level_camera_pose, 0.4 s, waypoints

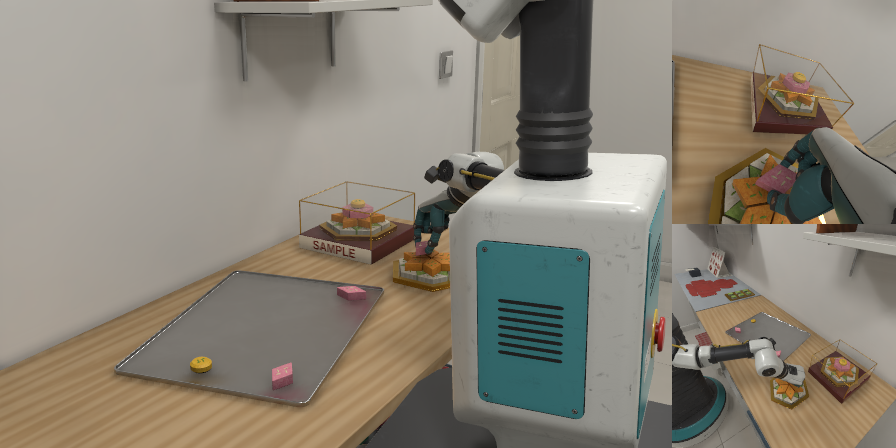R 185 545 1482, -24 97 -10, -42 -1 91, 16, tips 16 26 125, 15 69 126, 6 44 67, -10 42 59, -21 40 54. Base. Camera 610, -1 32 95, 100 2 0
R546636621476597490458499591016t500500500i500500500m500500500r500500500l500500500 B500500500

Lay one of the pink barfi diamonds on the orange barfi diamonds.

R546639621476597490458499591001t500502499i500498499
